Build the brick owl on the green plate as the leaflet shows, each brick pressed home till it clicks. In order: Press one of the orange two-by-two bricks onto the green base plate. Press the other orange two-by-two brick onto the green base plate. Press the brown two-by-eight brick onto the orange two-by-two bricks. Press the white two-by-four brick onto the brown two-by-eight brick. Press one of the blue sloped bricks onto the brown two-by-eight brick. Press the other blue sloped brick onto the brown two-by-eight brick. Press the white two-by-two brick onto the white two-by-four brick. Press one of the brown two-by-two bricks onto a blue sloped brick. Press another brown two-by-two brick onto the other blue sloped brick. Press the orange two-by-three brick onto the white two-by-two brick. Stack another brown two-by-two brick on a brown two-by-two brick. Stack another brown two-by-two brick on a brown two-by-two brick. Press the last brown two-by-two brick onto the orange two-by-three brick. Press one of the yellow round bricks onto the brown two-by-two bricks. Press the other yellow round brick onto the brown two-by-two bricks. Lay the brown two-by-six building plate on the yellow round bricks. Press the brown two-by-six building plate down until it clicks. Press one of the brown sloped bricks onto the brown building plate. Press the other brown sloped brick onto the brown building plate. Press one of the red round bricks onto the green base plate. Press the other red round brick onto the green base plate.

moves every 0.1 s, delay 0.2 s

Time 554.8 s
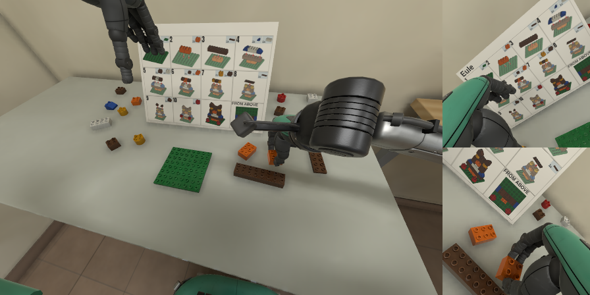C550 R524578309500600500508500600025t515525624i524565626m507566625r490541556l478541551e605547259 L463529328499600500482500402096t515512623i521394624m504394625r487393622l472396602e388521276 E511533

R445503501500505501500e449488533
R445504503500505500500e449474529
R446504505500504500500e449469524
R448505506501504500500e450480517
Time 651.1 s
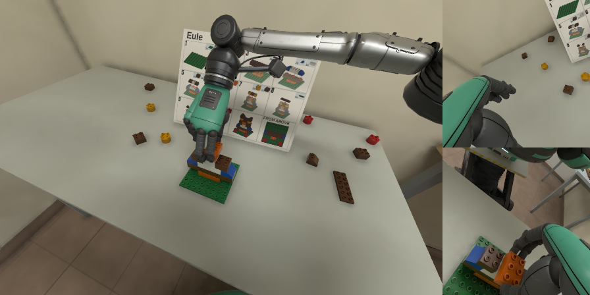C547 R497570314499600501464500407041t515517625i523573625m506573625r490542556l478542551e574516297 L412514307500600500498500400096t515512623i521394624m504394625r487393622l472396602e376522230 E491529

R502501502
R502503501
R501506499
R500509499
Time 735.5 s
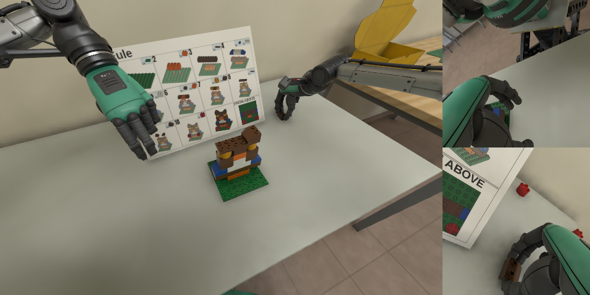C548 R552592374500600500475500597028t515523625i524566626m506566626r490540566l479539559e593528274 L455559307500600500432500573054t515488624i524419625m506419625r490460566l479461560e384526269 E508530

R489477484t504537485m499482492r500500497l501501497
R485473477t504536485r500500497l501501498 L499500499
R480470472i498480493r500500497l500500498
R476468468499499500500r500500497l500500498
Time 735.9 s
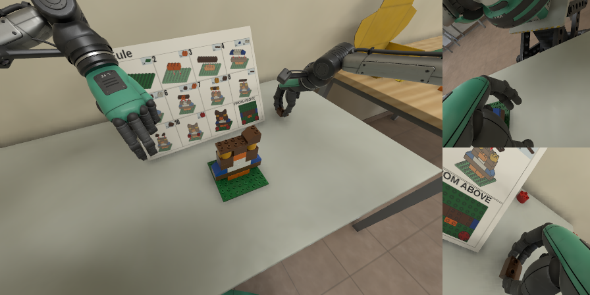C548 R549585370500600501475499597025t515526624i523566625m506566625r490540562l479539556e595523272 L455559307500600500432500573054t515488624i524419625m506419625r490460566l479461560e384526269 E508530

R473467465e507479488
R471468464r500501498l500501498e504477489
R470469464e502478489
R468472463499498500500
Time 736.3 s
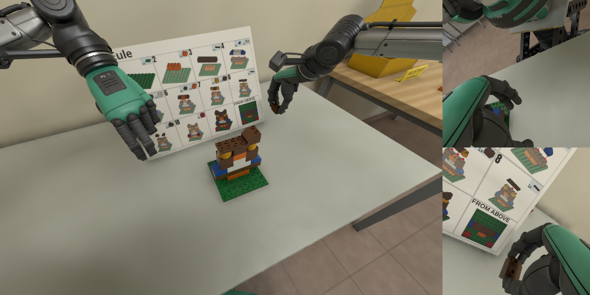C548 R538571355500600501475500597025t515526624i524566625m506566625r490540559l479540553e599515267 L455559307500600500432500573054t515488624i524419625m506419625r490460566l479461560e384526269 E508530

R466473463499497500500r500501498l500501499
R466474462500496500500
R466476461500495500500e495483495
R465479461499495501500r499502499e492483497
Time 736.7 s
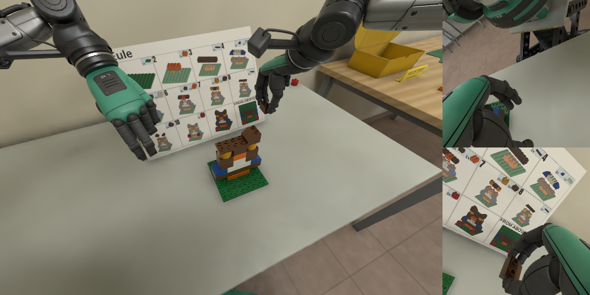C548 R524559339500600501472500596025t515526624i524566625m506566625r490541557l478541551e599506263 L455559307500600500432500573054t515488624i524419625m506419625r490460566l479461560e384526269 E508530

R464483461499496501500e488484500
R465490461499497500500e487486502
R467498462e486487503
R473507468500499500500e487491504
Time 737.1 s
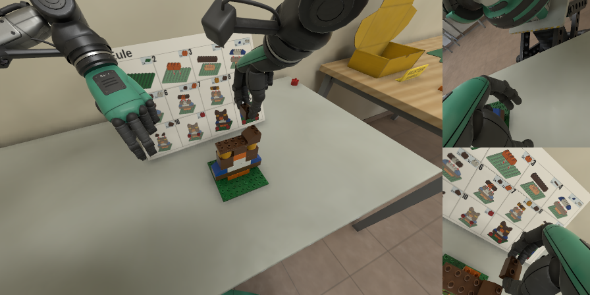C548 R509550322500600501466499594025t515526624i524566625m506566625r490543556l478542551e596499262 L455559307500600500432500573054t515488624i524419625m506419625r490460566l479461560e384526269 E508530

R480513476500499500500e489495505
R488515485
R494514492
R498509497
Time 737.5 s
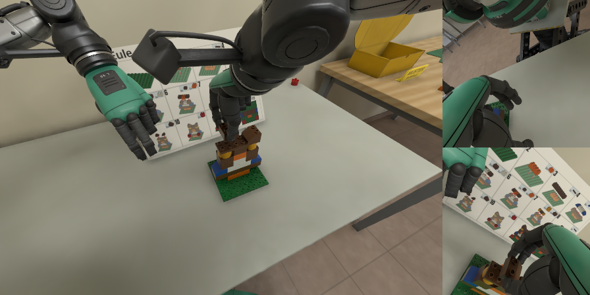C548 R499554310500600501465499594025t515526624i524566625m506566625r490543556l478542551e591495264 L455559307500600500432500573054t515488624i524419625m506419625r490460566l479461560e384526269 E508530

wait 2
R500499499
hold
R498502501500499500500
R497505503
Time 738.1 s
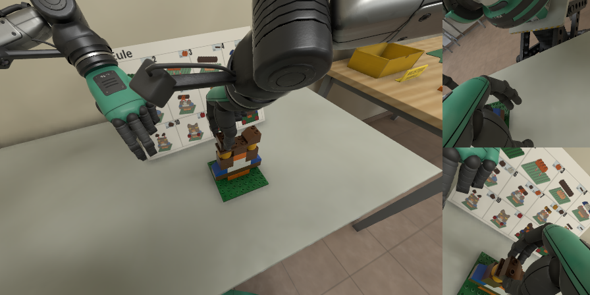C548 R498557308500600500465500594025t515526624i524566625m506566625r490543556l478542551e590496265 L455559307500600500432500573054t515488624i524419625m506419625r490460566l479461560e384526269 E508530

R498505502
R499502501
R500502500
R500502499
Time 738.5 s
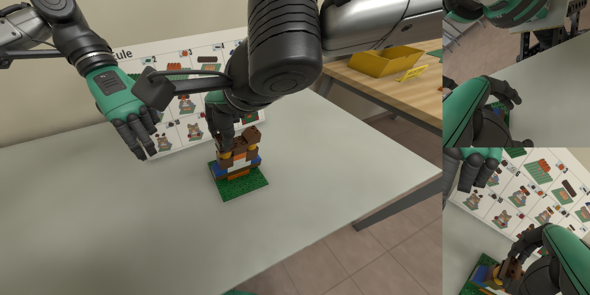C548 R497559309500600500464500593025t515526624i524566625m506566625r490543556l478542551e589497266 L455559307500600500432500573054t515488624i524419625m506419625r490460566l479461560e384526269 E508530

R499502499
R498501500
R500501501
R503501502
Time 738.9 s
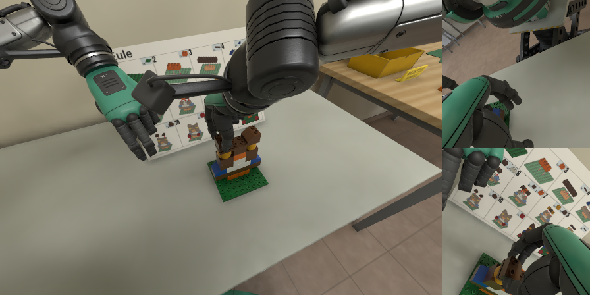C548 R497559309500600501464500593025t515526624i524566625m506566625r490543556l478542551e589497266 L455559307500600500432500573054t515488624i524419625m506419625r490460566l479461560e384526269 E508530

R503501500
R501502497
R500506498
R499511499500500500500
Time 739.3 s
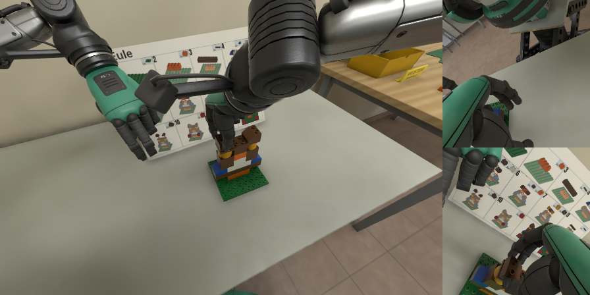C548 R497559309500600501464500593025t515526624i524566625m506566625r490543556l478542551e589497266 L455559307500600500432500573054t515488624i524419625m506419625r490460566l479461560e384526269 E508530

hold
R500508500
L500500501
hold
R500507500t503529490i498486496m500487495 L499499500
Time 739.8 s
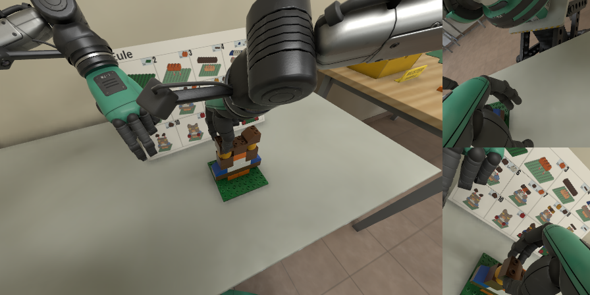C548 R497561310500600501464499593025t515526624i524566625m506566624r490543556l478542551e589498267 L455559307500600500432500573054t515488624i524419625m506419625r490460566l479461560e384526270 E508530

R500504500t501510498i499495499m500495499 L495495498
R500500500t500499500i500501500m500501500 L490489494
Rt500499500i500501500 L482483487
R500499499t500499500i500502500m500502500 L475480481
R500492499t500499500i500502500m500502500e500494496 L470477476
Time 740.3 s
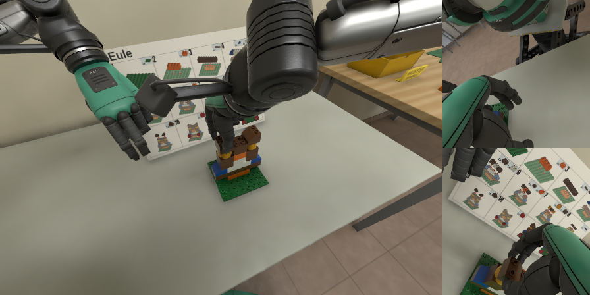C548 R497560309500600501464499593028t515524624i524567625m506567625r490543556l478542551e589498267 L453557305500600500432500574054t515488624i524419625m506419625r490460566l479461560e383526268 E508530

R502485500t500495500i500506500m500506500r500499501l500499501 L469476475
R510480502500498500500t500491500i500511500m500511500r500499502 L471478477
R520478505500496500500t500489500i500513500m500513500r500498506l501498505 L476482481
R531478509500494500500m500508500r500499504l501499504 L483487486
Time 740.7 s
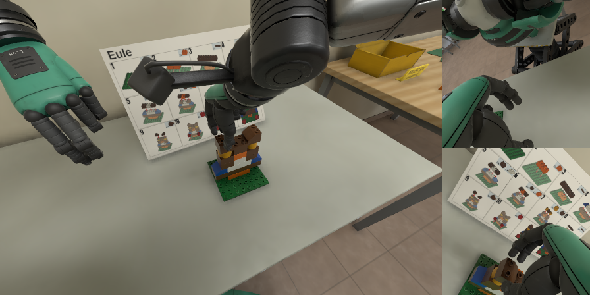C548 R498556309500600501464500593037t515520624i524572625m506572625r490542556l478541551e589496265 L439545295501600500432500573054t515488624i524419625m506419625r490460566l479461560e377526257 E508530

R539480511500493500500r500499507l501498503 L489492491
R541482511500493500500l501500504e529511478 L494497496
R538484510500493500500r500499503e525510479 L498499498
R532486509500493500500r500500502e518508483
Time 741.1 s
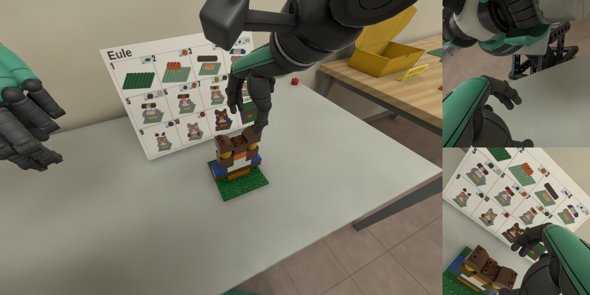C548 R511547313500600501455499589057t515511624i524583625m506582625r490541563l479539556e600499258 L433541290500600500432500573054t515488624i524419625m506419625r490460566l479461560e374527250 E508530

R526489507499495500500l500500501e513508488
R519492506500496499500e509508493
R514496504e506506495
R507498502500499500500
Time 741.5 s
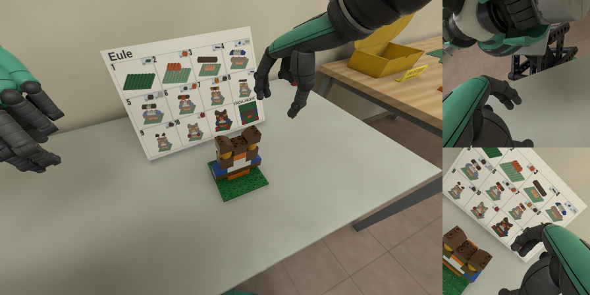C548 R524542317499600500448499585057t515510624i524583625m506582625r490540566l479539559e609503251 L432541289500600500432500573054t515488624i524419625m506419625r490460566l479461560e374527250 E508530

R502499500
hold
L500500500
hold
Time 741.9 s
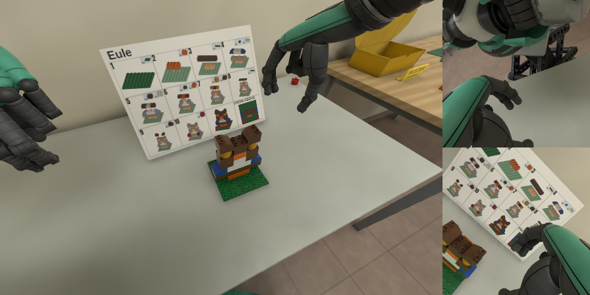C548 R527541317500600500446499584057t515510624i524583625m506582625r490540566l479539559e610504249 L432541289500600500432500573054t515488624i524419625m506419625r490460566l479461560e374527249 E508530

hold
B501498501
B503492507
B507482516
B512471525
B516462532
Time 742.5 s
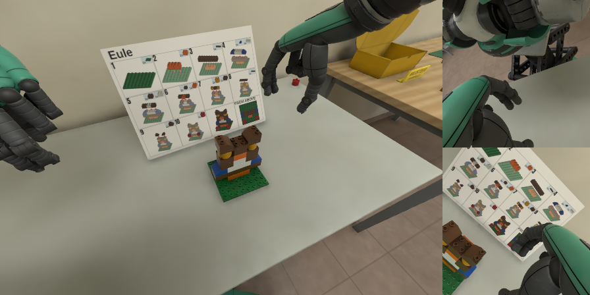C548 R527541317500600501446500584057t515510624i524583625m506582625r490540566l479539559e611504249 L432541289500600500432501573054t515488624i524419625m506419625r490460566l479461560e375527250 E508530

B519455539
B522449545
B524444550
B526440553
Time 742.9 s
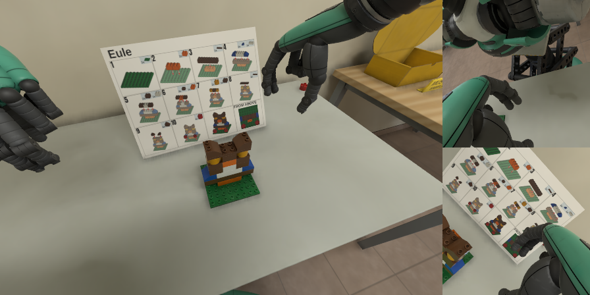C548 R527541317500600500446499584057t515510624i524583625m506582625r490540566l479539559e608504247 L432541289500600500432500573054t515488624i524419625m506419625r490460566l479461560e372527251 E508530

B527438555
B528437555
B528438555
B526440553
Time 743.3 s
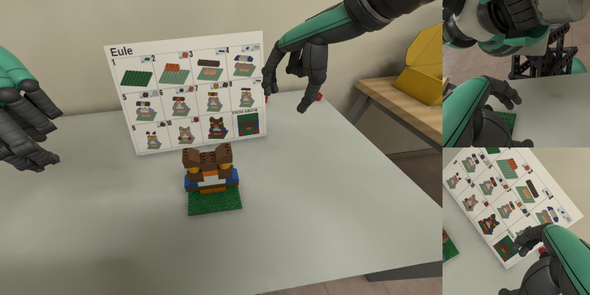C548 R527541317500600501446499584057t515510624i524583625m506582625r490540566l479539559e608504246 L432541289500600500432500573054t515488624i524419625m506419625r490460566l479461560e372527251 E508530

B524444550
B522450544
B519456539
B515464532
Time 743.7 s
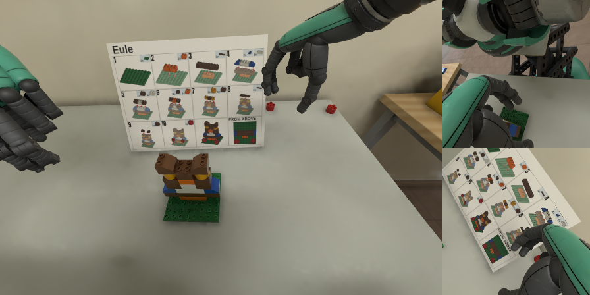C548 R527541317500600500446499584057t515510624i524583625m506582625r490540566l479539559e608504247 L432541289500600500432500573054t515488624i524419625m506419625r490460566l479461560e372527251 E508530

B511472524
B507482516
B503491508
hold
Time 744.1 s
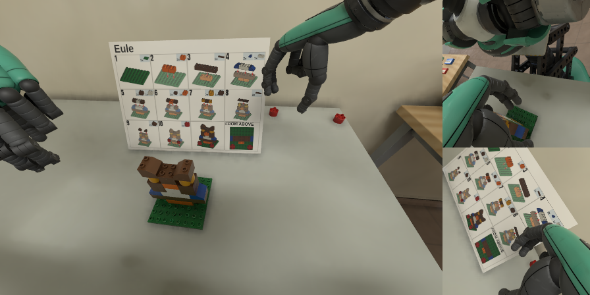C548 R527541317499600500446499584057t515510624i524583625m506582625r490540566l479539559e609504248 L432541289500600500432500573054t515488624i524419625m506419625r490460566l479461560e373527250 E508530

hold
hold
hold
hold
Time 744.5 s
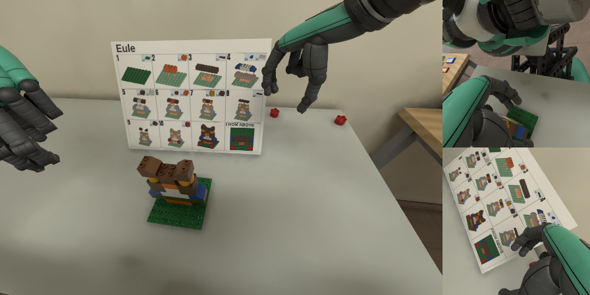C548 R527541317500600500446499584057t515510624i524583625m506582625r490540566l479539559e611504249 L432541289500600500432500573054t515488624i524419625m506419625r490460566l479461560e374527250 E508530

hold
hold
R506501504
R514505509500501501500
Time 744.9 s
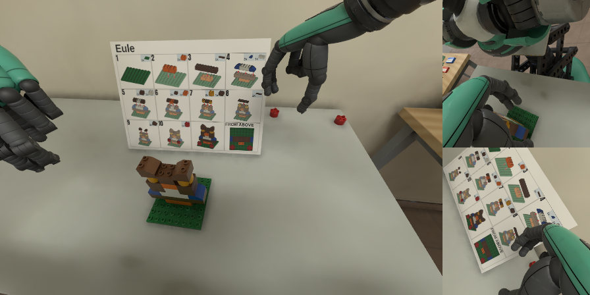C548 R527541317500600500446499584057t515510624i524583625m506582625r490540566l479539559e610504249 L432541289500600500432500573054t515488624i524419625m506419625r490460566l479461560e374527250 E508530

R524511514499502501500
R531516518499503501500
R537520523499504501500
R541523526499504502500
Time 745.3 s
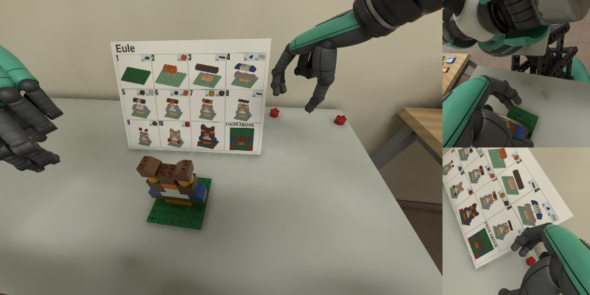C548 R534544322499600500448500585057t515510624i524583625m506582625r490540566l479539559e612507248 L432541289500600500432500573054t515488624i524419625m506419625r490460566l479461560e374527250 E508530

R544524527499504502500e507514495
R544524527499504501500e505510496
R544524527500504501500
R544525527500504502500
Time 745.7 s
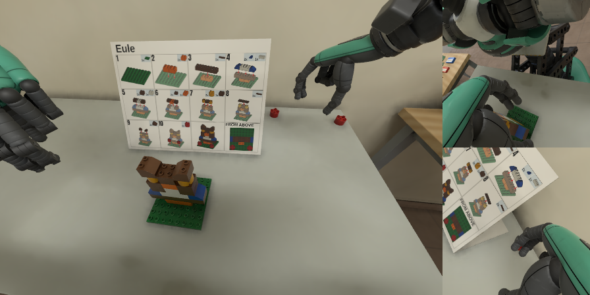C548 R549553332496600498452500588057t515510624i524583625m506582625r490540566l479539559e616514246 L432541289500600500432500573054t515488624i524419625m506419625r490460566l479461560e374527250 E508530

R544525527499504502500
R543524527499504501500
R543524527500504501500
R543524527500504501500e494509513
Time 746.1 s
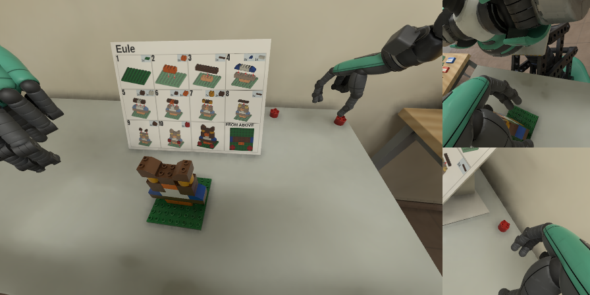C548 R570565345493600497458500591057t515510624i524583625m506582625r490540566l479539559e617520247 L432541289500600500432500573054t515488624i524419625m506419625r490460566l479461560e374527250 E508530

R542523526500504502500e492509516
R540522525500504501500
R534520521500504501500
R527516517500503501500
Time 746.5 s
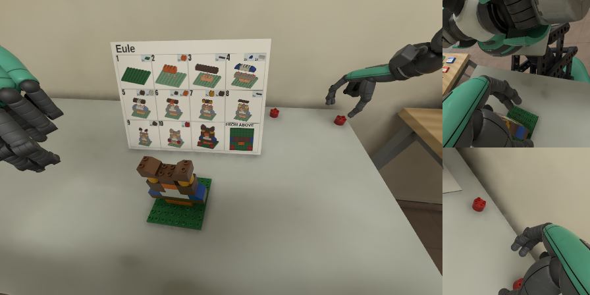C548 R586574355490599496462500593057t515510624i524583625m506582625r490540566l479539559e614524252 L432541289500600500432500573054t515488624i524419625m506419625r490460566l479461560e374527250 E508530

R518513511
R510511507500501500500
R505506503
hold
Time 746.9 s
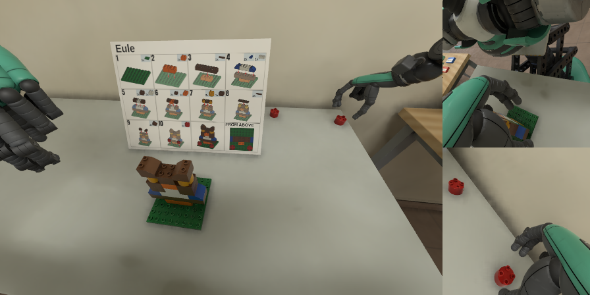C548 R598582363488599496466500594057t515510624i524583625m506582625r490540566l479539559e610529259 L432541289500600500432500573054t515488624i524419625m506419625r490460566l479461560e374527250 E508530

hold
hold
R500506500t500503500i500497500m500498500
R499513499t500509500i500491500m500492500
R499515499500501500500t500512500i500488500m500488500
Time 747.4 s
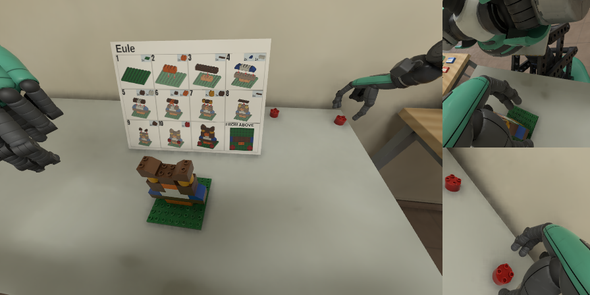C548 R599583363489599496467500594057t515510624i524583625m506582625r490540566l479539559e609530260 L432541289500600500432500573054t515488624i524419625m506419625r490460566l479461560e374527250 E508530

R500513499t500511500i500488500m500489500
R500510500t500510500m500490500
R499507500t500503500i500495500m500496500
R499504500t500503500i500497500m500497500
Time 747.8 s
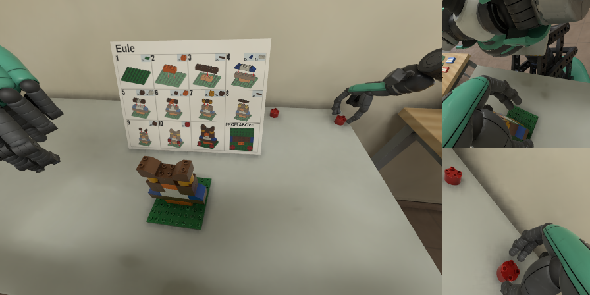C548 R599589363488599496468500595034t515521624i524571625m506571625r490540566l479539559e609532260 L432541289500600500432500573054t515488624i524419625m506419625r490460566l479461560e374527250 E508530

R500503499t501512497i499494499m500495499r500500499l500500499
Rt503526491i498489496m500489495r500500497l501500497
Rt504533487i497485495m500485494
Rt503529489i498486495m500486494r500500497l501501497
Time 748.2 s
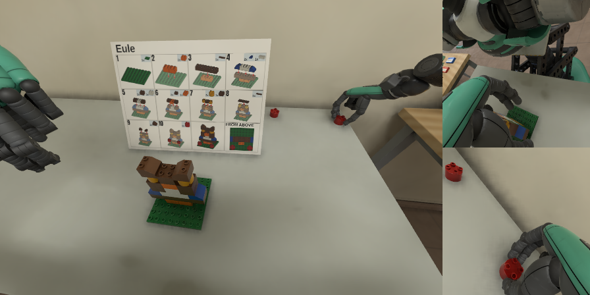C548 R599591363489599496467500595026t515525624i524566625m506566625r490540566l478539559e609533260 L432541289500600500432500573054t515488624i524419625m506419625r490460566l479461560e374527250 E508530

R500499500t502526491i498486496m499486495r500500497
R497495499t502527491i498485496l500500498
R494489497500499500500t502522493i498488497m499488496r500500497l500500498
R488483492501497500500t501514496i498492498m500492498l500500498e507488491
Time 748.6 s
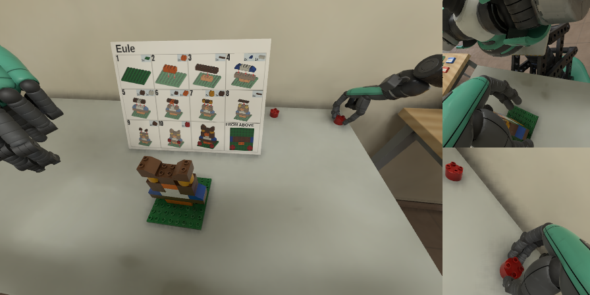C548 R599591363489599496467500595024t515527624i524566625m506566625r490540562l479540555e609533260 L432541289500600500432500573054t515488624i524419625m506419625r490460566l479461560e374527250 E508530

R482479488501495500500t501511497i499494498m501494498r500501497l500501498
R474476483500493500500t501509498i499495499m501495498r500501497l500501498
R467474480499491500500
R461474476499489500500t501514496i499493498m500493497r500501498l500501499
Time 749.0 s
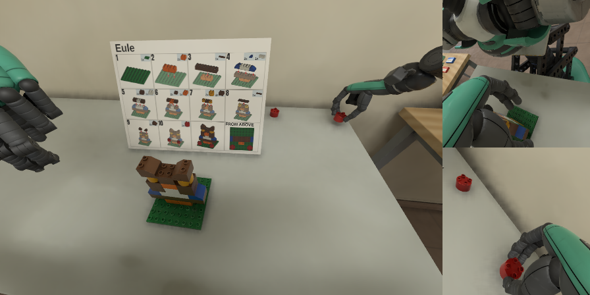C548 R594585360489599497464499593025t515526624i524566625m506566625r490540559l478540553e612529256 L432541289500600500432500573054t515488624i524419625m506419625r490460566l479461560e374527250 E508530

R458476474500487500500t501518495i499491497m500491497
R455479473500485500500r500502499e504491492
R453481474499483501500t502520494i498491497m499490496e501493496
R452483474499481501500t502521494e498494502
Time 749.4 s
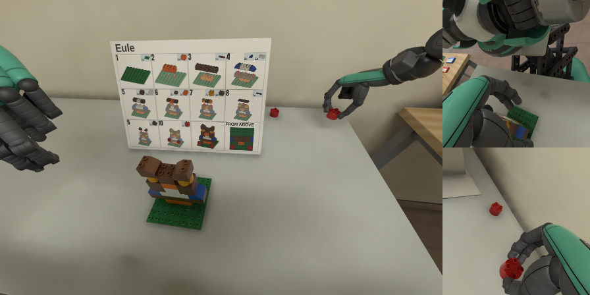C548 R578574350490599495450500586024t515526624i524565625m506566625r490542556l478542551e615525251 L432541289500600500432500573054t515488624i524419625m506419625r490460566l479461560e374527250 E508530

R451485475500480501500e496496506
R450487477500480500500t502522493i498490497m500490496e493495510
R449487479499481500500m500489496e490495514
R448486480499481500500t501519495i499491498m500491497e487494517
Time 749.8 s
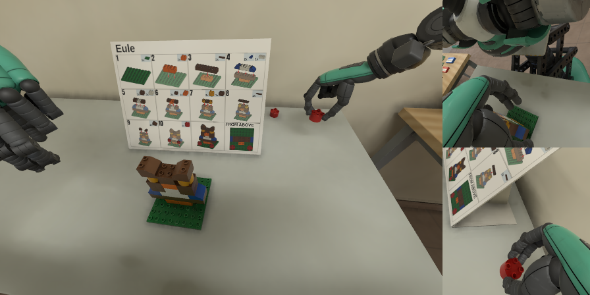C548 R558567339492599492429499570024t515526624i524565625m506566625r490543556l478542551e615523251 L432541289500600500432500573054t515488624i524419625m506419625r490460566l479461560e374527250 E508530

R447487481499481500500t501516496i499492498m500492497e483494521
R447487483500481501500t501515496e480494523
R447489484500481501500t501514496i499493498m500493497e477494524
R446491486500482500500t501513497m500493498e473496526
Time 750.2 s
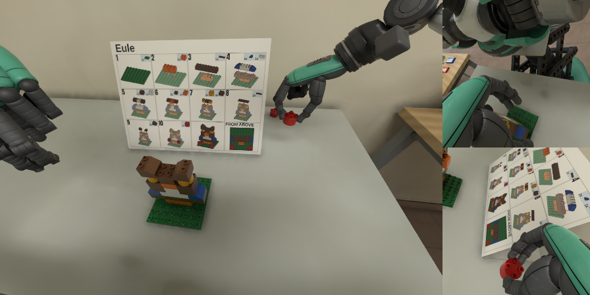C548 R536561330495599490412500547024t515526624i524566625m506566625r490543556l478542551e610520258 L432541289500600500432500573054t515488624i524419625m506419625r490460566l479461560e374527250 E508530

R445493487500483500500e470497526
R445498487500484500500e467496525
R445501488500484501500i499494499e464498524
R445506488500485501500t501515496e461503524
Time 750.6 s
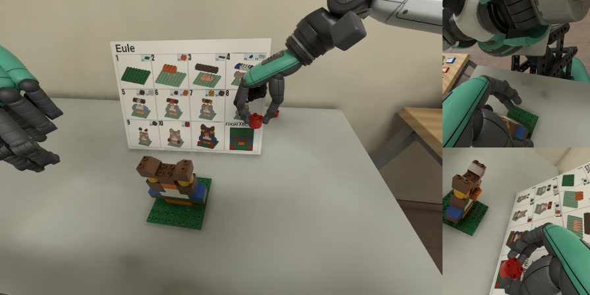C548 R513558324498599489402500521025t515526624i524565625m506566625r490543556l478542551e598518269 L432541289500600500432500573054t515488624i524419625m506419625r490460566l479461560e374527250 E508530

R445510489500486500500t501516496i498493498m500492497e458505522
R446513489500486500500t501517496i498492498e456507520
R447515489500487501500e456508516
R449519488500487501500e455510513
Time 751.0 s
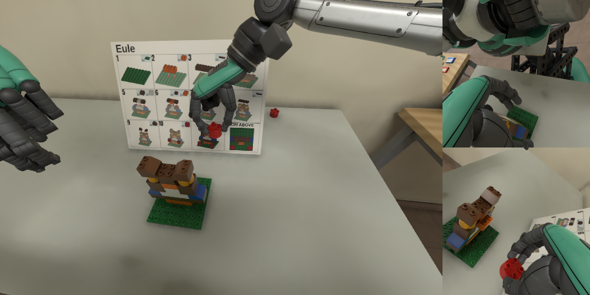C548 R492559319500599488400500501025t515526624i524566626m506566625r490543556l478542551e581518279 L432541289500600500432500573054t515488624i524419625m506419625r490460566l479461560e374527250 E508530

R451520486501486500500t501515496
R460526482501485500500t501514496i499493498m500493497
R471531481500485500500t500513497
R485533486500490501500t500512497i499494498m500494498
